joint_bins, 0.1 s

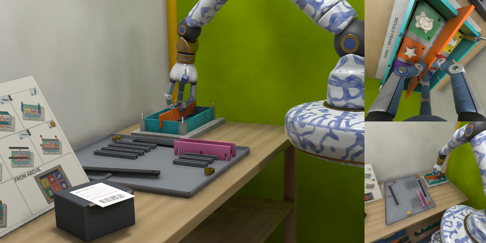R joints 6 44 -3 89 7 38 -12, 611 -72 874, 16 2 -99, 99 -3 16, 14, tips 0 -4 145, 17 11 147, -17 11 147. Torso joints 538. Base. Camera -255 1605 1286, 44 -87 -24, -89 -45 -4

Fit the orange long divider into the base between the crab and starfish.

128 129 128 129 128 126 128 0 128 128 128 128 128 128 128 128 128 128 128 128 128
